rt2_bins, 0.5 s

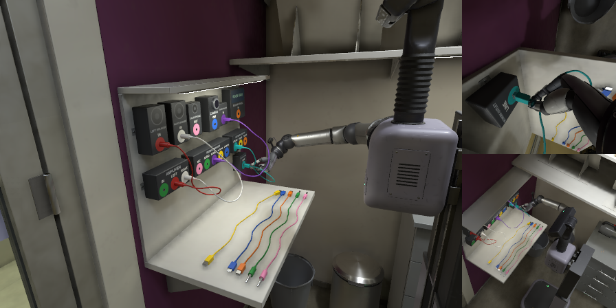R 584 -350 101, 74 67 -1, -5 3 -100, 0, tips 12 32 105, 14 45 106, 5 37 60, -8 34 54. Base. Camera 146 765 534, 42 -86 -30, -90 -43 -4

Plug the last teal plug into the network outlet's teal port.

0 131 127 129 128 128 128 255 128 127 129 128 129 129 128 128 124 128 128 125 128 128 128
